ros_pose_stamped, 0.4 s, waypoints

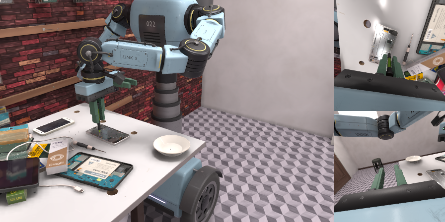R 324 69 119, -5 100 0, 100 5 -1, 28. L 539 128 75, -1 0 -100, 100 9 -1, 14. Camera 1041 752 427, -75 -54 -39, -58 81 0
right_pose: {position: {x: 0.3244, y: 0.0691, z: 0.1191}, orientation: {x: -0.489, y: -0.509, z: -0.484, w: 0.517}}
right_gripper: {position: 0.0280}
left_pose: {position: {x: 0.5390, y: 0.1283, z: 0.0750}, orientation: {x: -0.675, y: -0.738, z: 0.004, w: 0.001}}
left_gripper: {position: 0.0142}

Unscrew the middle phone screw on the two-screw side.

right_pose: {position: {x: 0.3247, y: 0.0692, z: 0.1195}, orientation: {x: -0.488, y: -0.509, z: -0.485, w: 0.517}}
right_gripper: {position: 0.0285}
left_pose: {position: {x: 0.5368, y: 0.1272, z: 0.0730}, orientation: {x: -0.357, y: -0.934, z: 0.002, w: 0.003}}
left_gripper: {position: 0.0000}
